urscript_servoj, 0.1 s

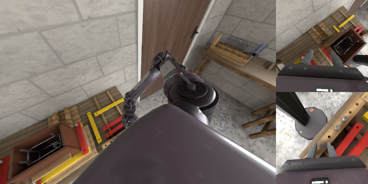R joints 69 52 -124 105 -36 -3 15, 285 -172 62, -18 33 -93, 87 50 0, 34. L joints 109 54 -112 62 -69 35 45, 626 368 414, 25 -43 -87, -87 -50 0, 60. Torso joints 839. Base. Camera 104 -56 810, 38 -46 -80, -77 -64 0
servoj([1.2027, 0.9084, -2.1675, 1.8241, -0.6219, -0.0483, 0.2548]) # right
rq_move(175) # right
servoj([1.9010, 0.9357, -1.9484, 1.0804, -1.1976, 0.6173, 0.7862]) # left
rq_move(115) # left
set_torso([0.839])
set_base([0.000, 0.000, 0.0000])

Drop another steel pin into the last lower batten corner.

servoj([1.2006, 0.9069, -2.1670, 1.8211, -0.6201, -0.0468, 0.2533]) # right
rq_move(254) # right
set_base([0.000, 0.000, -0.0001])
